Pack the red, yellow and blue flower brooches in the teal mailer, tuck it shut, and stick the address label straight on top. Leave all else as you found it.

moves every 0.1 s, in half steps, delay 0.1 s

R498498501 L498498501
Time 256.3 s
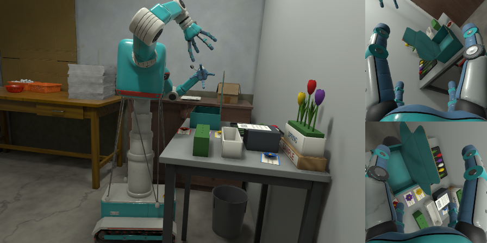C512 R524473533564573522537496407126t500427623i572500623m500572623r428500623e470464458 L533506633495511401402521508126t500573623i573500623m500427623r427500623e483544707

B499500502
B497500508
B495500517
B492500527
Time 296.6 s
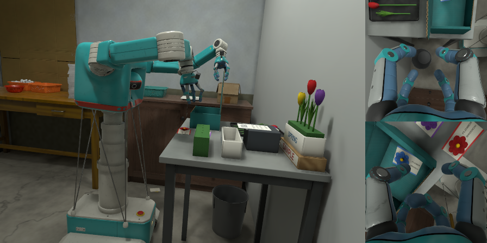C512 R511533517521598499404521517009t500460623i540500623m500483579r460500623e485482443 L558505595504586449421471445045t500529623i529500623m500471623r471500623e502492655

R470544430501436483500
R476538441500446481500
R479526456499458484500
R482512472497472486500
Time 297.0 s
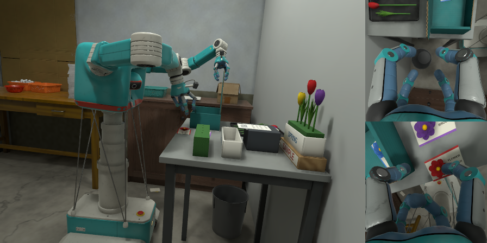C512 R505543503532594512410534474009t500460623i540500623m500483579r460500623e469486426 L558505595504586449421471445045t500529623i529500623m500471623r471500623e502492655

R490504489499486492500
R497500497499496498500
hold
hold
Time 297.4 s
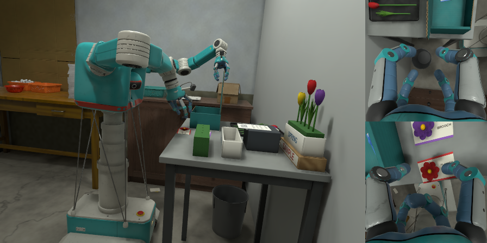C512 R504544500535593514414538465009t500460623i540500623m500483579r460500623e466486424 L558505595504586450421471445045t500529623i529500623m500471623r471500623e502492655

R499506498503492495500
R499516498505482490500
R499526496508474487500
R501530496510472486500
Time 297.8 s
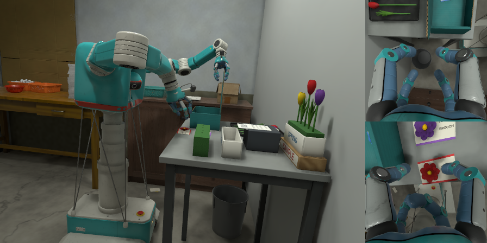C512 R504547500538590520420543458009t500460623i540500623m500483579r460500623e462488421 L558505595504586450421471445045t500529623i529500623m500471623r471500623e502492655

R501530497508476487500
R504528501505482490500e487510494
R505528503503490495500
R506528504
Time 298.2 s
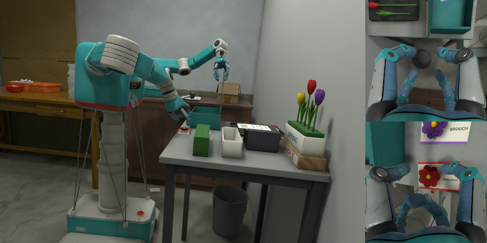C512 R506554500541586531431551449009t500460623i540500623m500483579r460500623e458491419 L558504595504586449421471445045t500529623i529500623m500471623r471500623e502492655

R504528505
R504524505
R501514504
hold
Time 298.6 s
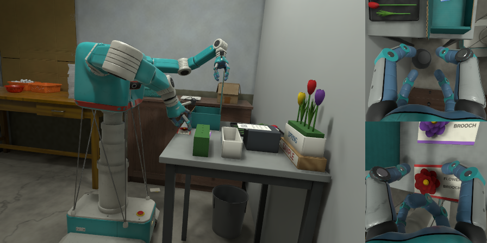C512 R507560501541586531431551448009t500460623i540500623m500483579r460500623e460496420 L558505595504586450421471445045t500529623i529500623m500471623r471500623e502492655

hold
hold
Ri497500501r504500501
Rr503500501
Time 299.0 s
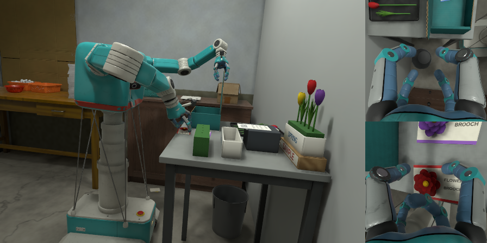C512 R507560501541586531431551448009t500460623i540500623m500483579r460500623e460496420 L558505595504586450421471445045t500529623i529500623m500471623r471500623e502492655

Ri497500501r503500501
Ri497500501r503500501
Ri497500501r504500501
Ri497500501
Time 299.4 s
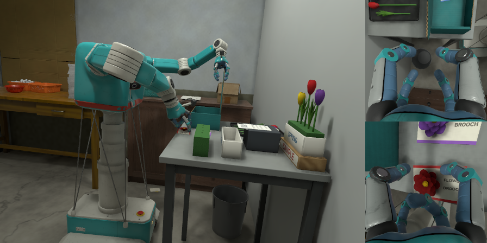C512 R507560501541586531432552448009t500460623i537500624m500483579r464500625e460496420 L558505595504586450421471445045t500529623i529500623m500471623r471500623e502492655

Ri497500501r505500500
Ri497500501r505500500
Ri497500501r506500500
Ri497500501r506500499
